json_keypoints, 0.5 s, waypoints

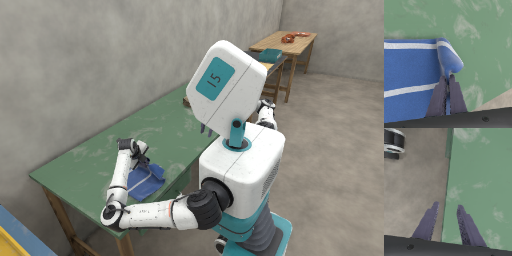R 420 -350 931, 18 1 -98, 98 2 18, 40. L 559 16 885, 22 -50 -84, 0 -86 51, 8. Base. Camera -202 632 1681, 51 -69 -52, -81 -58 -2
{"right": {"points": [397.8, -351.7, 1049.2, 390.0, -350.9, 925.8, 449.3, -349.8, 936.8]}, "left": {"points": [531.9, 75.6, 985.8, 558.6, 4.1, 892.1, 558.6, 27.9, 878.1]}, "base": [0.0, 0.0, 0.000]}

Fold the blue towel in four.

{"right": {"points": [397.9, -351.7, 1048.9, 390.1, -351.0, 925.5, 449.3, -349.9, 936.5]}, "left": {"points": [533.1, 139.4, 965.8, 557.8, 46.7, 892.7, 558.1, 63.5, 875.5]}, "base": [0.1, 0.0, 0.000]}
